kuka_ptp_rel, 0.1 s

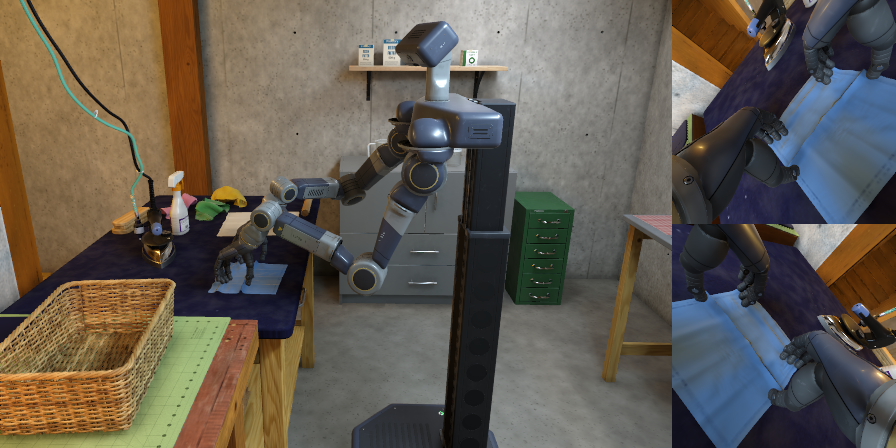R joints 33 50 -75 85 33 -65 26, 566 -82 891, 0 0 -100, 94 35 0, 50, tips 15 14 124, 21 79 125, 4 80 125, -12 80 122, -28 81 109. L joints -8 29 -5 83 8 -75 -9, 574 75 891, 0 0 -100, -92 38 0, 50, tips 15 -14 124, 21 -79 125, 4 -79 125, -13 -80 122, -28 -82 110. Torso joints 619. Base. Camera 241 1424 1511, 4 -95 -32, -100 -4 0

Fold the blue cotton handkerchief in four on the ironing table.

R: PTP_REL {A1 0.35, A2 -0.24, A3 -0.21, A4 0.53, A5 0.03, A6 0.00, A7 -0.34}
L: PTP_REL {A1 0.07, A2 -0.54, A3 -0.04, A4 0.71, A5 0.04, A6 -0.34, A7 -0.16}
L: GRIP(50.0)
